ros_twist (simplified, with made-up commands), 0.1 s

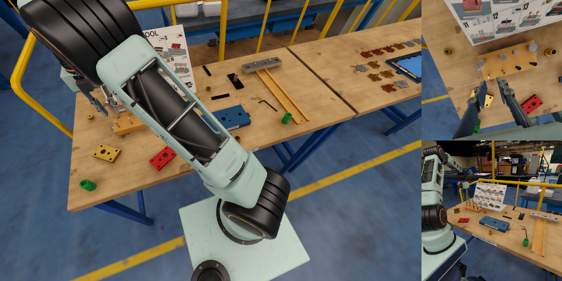R 537 324 138, 0 0 -100, 0 -100 0, 30. Base. Camera -15 112 626, 50 -18 -85, -34 -94 0

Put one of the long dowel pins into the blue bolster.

twist: {linear: {x: 0.002, y: 0.018, z: -0.072}, angular: {x: 0.00, y: 0.00, z: 0.00}}
gripper: {position: 0.030}
cmd_vel: {linear: {x: 0.000, y: 0.000}, angular: {z: 0.00}}
